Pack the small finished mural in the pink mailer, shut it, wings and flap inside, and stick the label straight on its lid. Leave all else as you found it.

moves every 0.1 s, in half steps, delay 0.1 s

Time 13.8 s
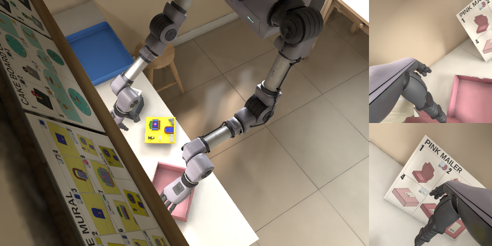C560 R429848433500600500415500447096t515488623i526605624m505606625r484606622l460602603e486748498 L497827355500600500585500552096t515512623i526395624m505394625r484394622l460398603e577770421

hold
R500502500498502501500
R498506504493504504500
R499516510486508508500
R502524520478514513500
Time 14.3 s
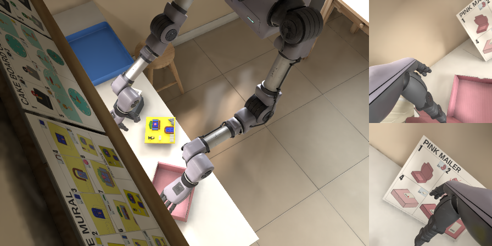C560 R429849433498600497414496449096t515488623i526605624m505606625r484606622l460602603e487749499 L497827355500600500585500552096t515512623i526395624m505394625r484394622l460398603e577770421

R508526525467516519500
R520526535459516521500
R533518536453512518500
R551508540449506516500
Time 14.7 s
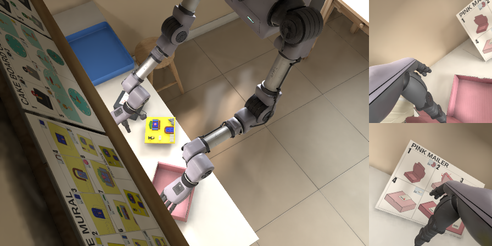C560 R430853437485596477411477461096t515488623i526605624m505606625r484606622l460602603e497760508 L497827355500600500585500552096t515512623i526395624m505394625r484394622l460398603e577770421

R565498541449500511500
R574490540453494507500
R578486535457488502500
R569486527467488499500
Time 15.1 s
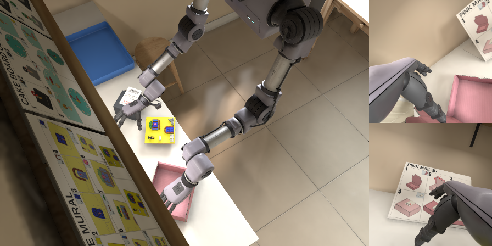C560 R445853445479578441413457474096t515488623i526605624m505606625r484606622l460602603e514771522 L497827355500600500585500552096t515512623i526395624m505394625r484394622l460398603e577770421

R550488519477490497500
R527492510487494498500
hold
hold
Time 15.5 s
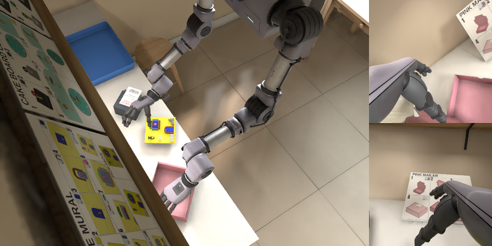C560 R455850448484569429414454476096t515488623i526605624m505606625r484606622l460602603e524773530 L497827355500600500585500552096t515512623i526395624m505394625r484394622l460398603e577770421

hold
hold
R523498508491494496500t500502501i500498501m500497500r500497500l500498501 L497506543517500490500t500498501i500502501m500503500r500503500l500502501
R547494514482490489500t500505501i500495501m500495500r500495500l501497502 L497512587535502480500t500496501i500505501m500505500r500505500l501503502
R558492520480486486500t500504501m500495500r500495500 L505514604540504474500t500496501m500505500r500505500
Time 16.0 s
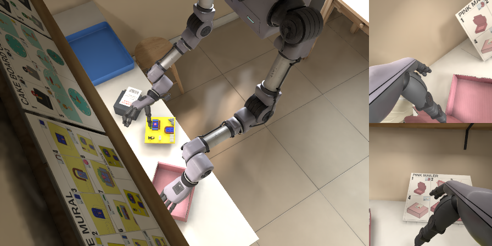C560 R456850448486567427414455475096t515488623i526605625m505606625r484605622l460602603e524774531 L497828358503600505585495552096t515512623i526395625m505394625r484394622l460398603e576770422

R557488515478486485500t500504501i500495500m500495500r500495500l501498501 L517514601541504471500t500495501i500505500m500505500r500505500l501502501
R557488515479486484500t500505500i500495500m500495500r500495500l501496502 L522512601541506471500t500494500i500504500m500505500r500505500l501504502
R557490518481484483500t500506501i500498500m500499500 L527512602540506470500t500494501m500501500
R556486516481484483500t500520502i499492502m500495501 L530510603540506470500t500480502i499509502m500505501
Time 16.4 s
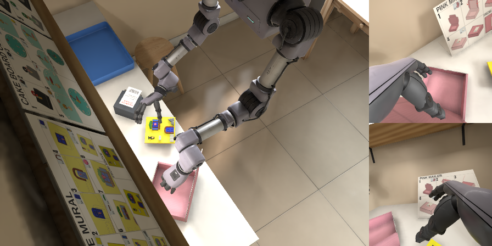C560 R470847452500556417412461473089t515494625i525598625m505599625r485598622l461597606e532774537 L500831381522592533582464544088t515505625i525402625m505401625r485401622l461403606e571770427

R550486515484484484500t500501500i500499500m500498500 L528508597539506472500t500499500i500501500m500501500
R534492510491490489500t500508501i500495501m500497500 L520506562526504480500t500489501i500506501m500504500
Rt500491499i500504499m500501500 Lt500510499i500496499m500499500
R501498497t500494499i500503499m500501500 Lt500507499m500499500
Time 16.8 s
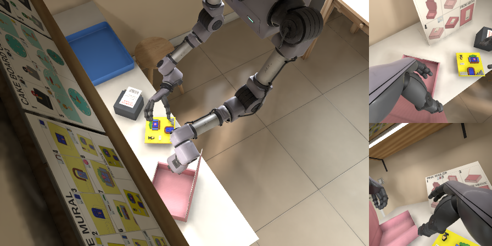C560 R480845455514546412411467468076t515503626i525593626m505596626r485597622l462595607e537774541 L506832401539575553575440529075t515495626i525407626m505404626r485403622l462405607e568770432

hold
Rt500497499
B504496495
B512489486
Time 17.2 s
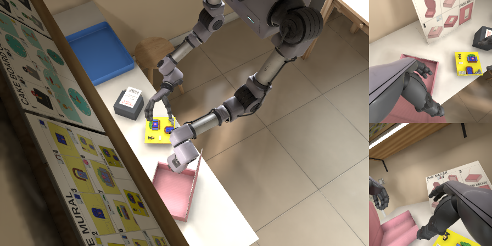C560 R480844454515546412411467468083t515498625i525596625m505596626r485597622l462595607e537774541 L506832401540574553574440528084t515502625i525404626m505403626r485403622l462405607e567770432

B520480477
B528472468
B534465460
B539460453
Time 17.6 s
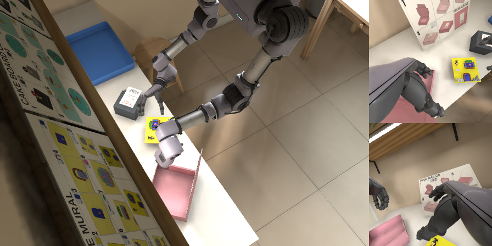C560 R468844462509546411409467474084t515497624i525596625m505596626r485597622l462595607e529774545 L490832407543574551576439524084t515502625i525404626m505403626r485403622l462405607e553770435

R497500502 B542456448
L501500502 B544453446
B545452446
B545453446
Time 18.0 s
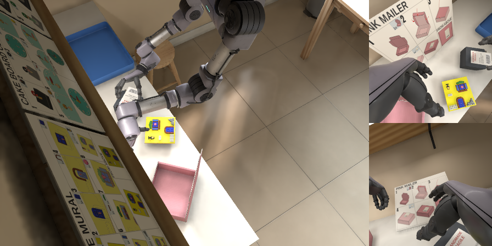C560 R438844486496546411406467488084t515497624i525596625m505596626r485597622l462595607e512774559 L453832428551574544579440512084t515502625i525404626m505403626r485403622l462405607e519770446

B543455447
B539459451
B535463457
B529470465
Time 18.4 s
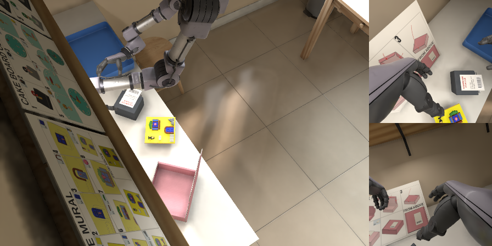C560 R413844515482546413406467503084t515497624i525596625m505596626r485597622l462595607e497774575 L418832456557574535580439499084t515502625i525404626m505403626r485403622l462405607e486770462

B523477473
B515485482
B507493491
hold
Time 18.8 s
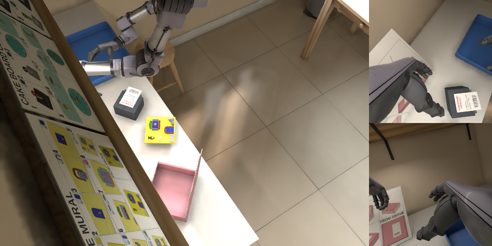C560 R401844533474546415406467511084t515497624i525596625m505597626r485597622l462595607e490774585 L401832473560574530579439492084t515502625i525404626m505403626r485403622l462405607e469770474

hold
hold
hold
hold
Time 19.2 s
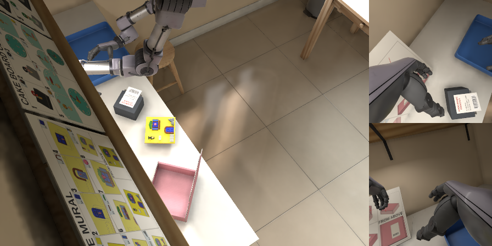C560 R401844533474546415406467511084t515497624i525596625m505596626r485597622l462595607e490774585 L401832473560574530579439492084t515502625i525404626m505403626r485403622l462405607e469770474

hold
R500508500e500508500 L500508500e500508500
R500524500e500524500 L500524500e500524500
R500538500e500538500 L500538500e500538500
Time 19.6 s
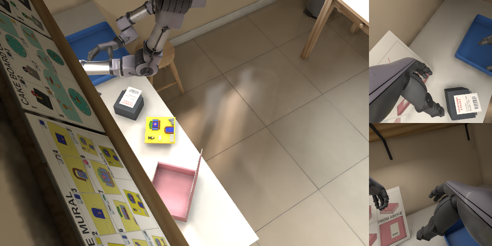C560 R401846533474546415406467511084t515497624i525596625m505597626r485597622l462595607e490775585 L400833474560574530579440492084t515502625i525404626m505403626r485403622l462405607e469770474

R500542500e500542500 L500542500e500542500
R500538500e503540501 L500538500e500542500
R500526500e503528501 L500526500e500530500
hold
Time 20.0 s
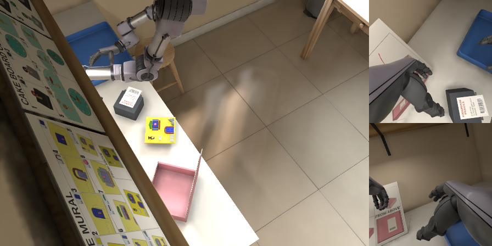C560 R401854533474546415406467511084t515497624i525596625m505596626r485597622l462595607e490783585 L400842474560574530579439492084t515502625i525404626m505403626r485403622l462405607e468779474

hold
hold
hold
R504492500496496500500t500501500i500498500r500499500l500499500 L518518494497502495500t500501500r500501500l500501500
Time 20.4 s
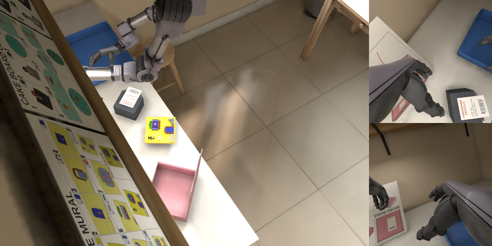C560 R401855533474546415406467511084t515497624i525596625m505596626r485597622l462595607e490785585 L400842474560574530579439492084t515502625i525404626m505403626r485403622l462405607e469780474

R510484497489492502500t500504500i500495500m500496500r500496500l501496502 L532534488494504490500t500497500i500504500m500504500r500505500l501504502
R512480497487492501500t500507500i499492500m500492500r501492500l501494502 L542542485493504488500t500493500i499507500m500508500r501508500l501506502
R510480497488492500500t500510500i499490500m500490500r501490500l502492502 L540540486494504490500t500490500i499510500m500510500r501510500l502508502
R510480497488492500500t500511500i499490500m500489500r501489500l502491501 L542540485493504488500t500490500i499510500m500511500r501510500l502510501
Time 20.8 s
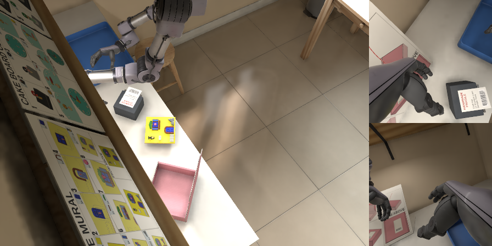C560 R403851532478539411406467509073t515503625i524590625m505591626r485591622l463590608e490785586 L407849471565571526575434493074t515498625i524409626m505409626r485409622l463410609e470781474

R510480497488492500500t500511500i499489500m500489500r501489500l502490500 L540540486493506488500t500491500i499510500m500511500r501511500l502510500
R510478497488490503500t500510500i499489500m500489500r501489500l502490500 L540540486494506490500t500491500i499510500m500511500r501511500l502510500
R510480497488490503500t500510500i499489500m500489500r501489500l502490500 L541538488494504490500t500491500i499511500m500511500r501511500l502509500
R510480497488492500500t500509500i500495500m500494500r500495500l501494500 L544538488493504488500t500491500i499507500m500506500r500505500
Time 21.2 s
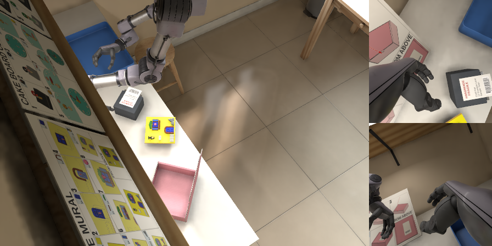C560 R405846531484531406406467505046t515516625i523576625m505577626r487577622l466577609e491785587 L416857468572566520568427493049t515486625i523422626m505423626r487423622l466423609e472781473

R510480497488492500500t500503500i500495500m500494500r500495500l501495500 L541538488492506491500t500491500i500505500m500506500r500505500l501505500
R510480497488490500500t500503500r500497500 L543538487492506491500t500496500i500504500r500503500
R510480497488490500500t500503499m500498499 L544536488492506491500t500496500
R507478496488492500500t501517496i499492498m500496498 L544536488492506491500t500493498i500505499m500503499
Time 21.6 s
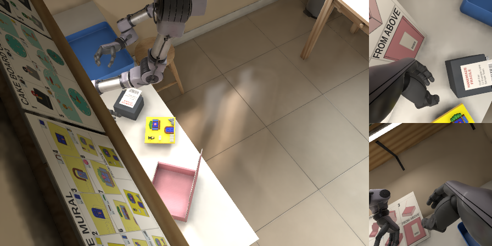C560 R407842530490523403405468502033t515522625i523570625m505570626r487570622l467571609e491784588 L426865465578561514562422495033t515478625i523430626m505430626r487429622l467429609e473782473

R509480495488492500500t500502500i500499500m500499500 L544534488492504491500t500498500i500501500m500500499
R509480495488492500500t500507499i500496499m500498500 L544534488492504491500i500499500
R507480496490492499500t499493502i500504501m500502501 L547534489492506491500m500499500
R507480496490490499500 L545534490493506492500t500501500i500499500
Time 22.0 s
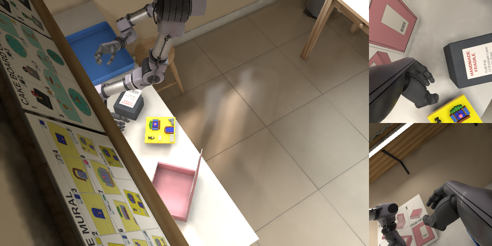C560 R409837529496515401405468499022t515530623i522566625m505568625r487570622l467571609e491784589 L436872462583556508556417497029t515475625i522431626m505431625r487430622l467429609e475782473

R509478495490490499500 L547534489493506492500
R509478495490490499500 L547532489492506493500
R510482497490492499500 L544528488493506495500
R504488500 L529518495495504496500
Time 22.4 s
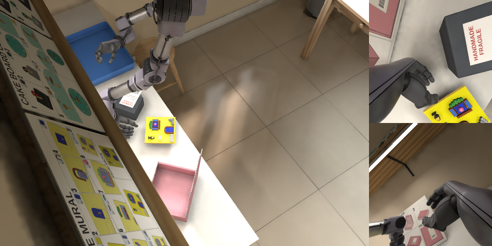C560 R412832528503508400405469494029t515525625i522569625m505569625r487570622l467571609e491784589 L446879459586551501551414499030t515476625i522431626m505431625r487430622l467429609e476782474

R502496499497498499500
hold
hold
hold
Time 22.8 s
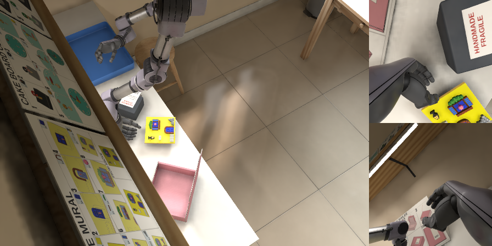C560 R412831528505506400405469494029t515525625i522569625m505569625r487570622l467571609e491784589 L449881459587550499550413500030t515476625i522431626m505431625r487430622l467429609e477782474

hold
L525504499
L550506499
L562506499
L551504500
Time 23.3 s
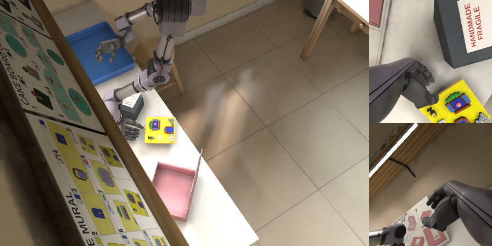C560 R412831528505506400405469494029t515525625i522569625m505569625r487570622l467571609e491784589 L454881459587550499550413500030t515476625i522431626m505431625r487430622l467429609e482784474

L544504500
L540504502t500497500i500502500m500500501r500502500l500502500
L526504501t500494500i499506500m500503501r500505500l501505500
Lm500503501
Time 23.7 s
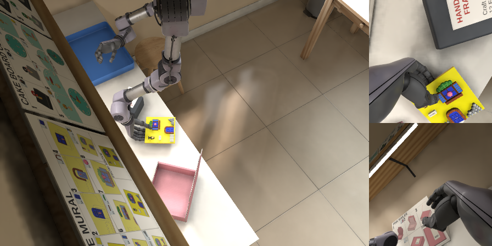C560 R412831528505506400405469494029t515525625i522569625m505569625r487570622l467571609e491784589 L463882459586550499550414500028t515475625i522431626m505433624r487430622l467430609e492785475

L500504500t500495500i499506500m500504501r500505500l501505500
Lt500495500i499506500m500505500r500505500l500501500
L497502499t500500499i499506500m500505500r500505500l500499500
Li499506500m500506500r500505500
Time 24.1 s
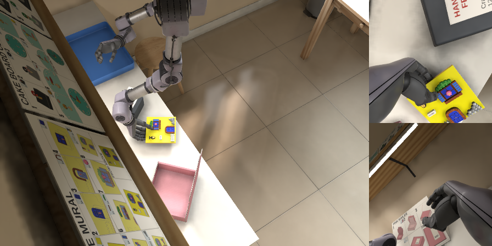C560 R412831528505506400405469494029t515525625i522569625m505569625r487570622l467571609e491784589 L465883459587550499550413500017t515470625i522439626m505438626r488437622l468434609e493785474

L498502501i499506500m500505500r500505500
L498502501i500502499m500506499r500505500
Lt500501500m500506499r500505500
L497502499t501493499i500506498m500502499r501506500
